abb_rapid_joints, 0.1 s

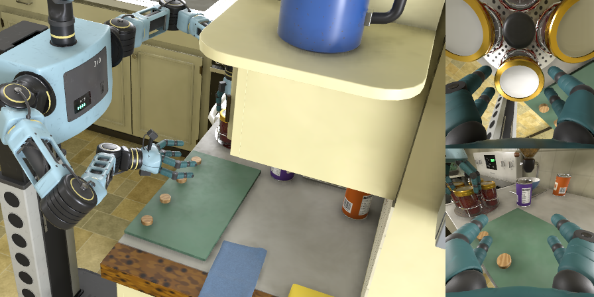R joints 67 31 -117 131 146 64 9, 369 79 114, 70 69 -21, 70 -71 -1, 88, tips 19 -52 131, 19 52 131, -19 52 131, -19 -52 132. L joints 82 87 -87 116 -93 86 -11, 390 388 108, 0 0 -100, 76 -65 0, 79, tips 18 48 131, 19 -47 131, -19 -47 131, -19 48 131. Torso joints 782. Base. Camera 905 -1123 1041, -28 78 -56, 93 37 7
T_ROB_R: MoveAbsJ [67.2,30.9,-117.0,131.1,145.5,63.8,9.4], vmax, fine, tool0;
T_ROB_R: g_MoveTo 88.5;
T_ROB_R: Set_thumb [18.8,-52.4,131.1];
T_ROB_R: Set_index [18.6,52.2,131.2];
T_ROB_R: Set_middle [-18.6,52.2,130.9];
T_ROB_R: Set_ring [-18.6,-52.3,131.6];
T_ROB_L: MoveAbsJ [82.3,87.5,-87.2,116.4,-92.5,86.0,-11.4], vmax, fine, tool0;
T_ROB_L: g_MoveTo 78.6;
T_ROB_L: Set_thumb [18.3,47.6,131.0];
T_ROB_L: Set_index [18.6,-47.2,130.9];
T_ROB_L: Set_middle [-18.6,-47.4,131.1];
T_ROB_L: Set_ring [-18.6,47.5,130.9];
Set_torso [782.3];
Set_base [0.0,0.0,0.0];

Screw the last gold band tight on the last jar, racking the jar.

T_ROB_R: g_MoveTo 88.8;
T_ROB_R: Set_thumb [19.1,-53.1,131.1];
T_ROB_R: Set_index [18.6,52.5,131.2];
T_ROB_R: Set_middle [-18.6,52.4,130.8];
T_ROB_L: MoveAbsJ [85.0,88.0,-84.1,116.9,-90.0,91.0,-11.5], vmax, fine, tool0;
T_ROB_L: g_MoveTo 78.5;
T_ROB_L: Set_thumb [18.2,47.6,131.1];
T_ROB_L: Set_index [18.6,-47.1,130.9];
T_ROB_L: Set_middle [-18.6,-47.7,131.0];
T_ROB_L: Set_ring [-18.6,47.9,130.9];
Set_base [-0.2,0.1,0.0];
